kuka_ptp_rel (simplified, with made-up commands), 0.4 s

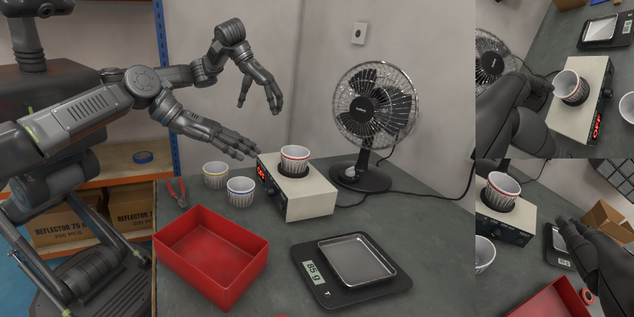R joints 101 15 -77 93 -124 73 -126, 570 76 210, 15 10 -98, 88 44 18, 29, tips 54 105 74, 27 145 95, 5 154 102, -18 145 97, -40 120 89. L joints 100 60 -60 98 73 -90 33, 554 334 268, -1 0 -100, -100 0 1, 96, tips 15 12 123, 21 -106 124, 4 -106 125, -13 -107 122, -28 -104 102. Torso joints 187. Camera 889 -369 512, -44 77 -47, 87 50 1

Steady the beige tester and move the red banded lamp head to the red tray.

R: PTP_REL {A1 -6.51, A2 -5.03, A3 -3.07, A4 -10.45, A5 -1.13, A6 -18.73, A7 -15.01}
R: GRIP(30.3)
R: SET_thumb({thumb_x 2.9, thumb_y -0.9, thumb_z 0.1})
L: PTP_REL {A1 -1.28, A2 -9.27, A3 -1.66, A4 -15.06, A5 -4.76, A6 5.21, A7 -5.84}
